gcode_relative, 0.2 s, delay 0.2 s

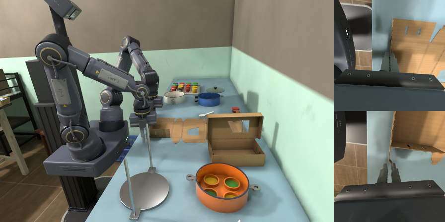R 360 -166 29, 0 0 -100, 98 21 0, 9. L 356 35 34, 0 0 -100, 100 0 0, 1. Base. Camera 575 -884 457, -14 92 -38, 99 13 -6

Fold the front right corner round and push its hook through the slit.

T1 G91 G1 X-0.4 Y6.8 Z-0.5 A0.0 B-0.1 C-0.7 S9.0
T2 G91 G1 X0.0 Y0.0 Z0.0 A0.0 B0.0 C0.0 S0.1
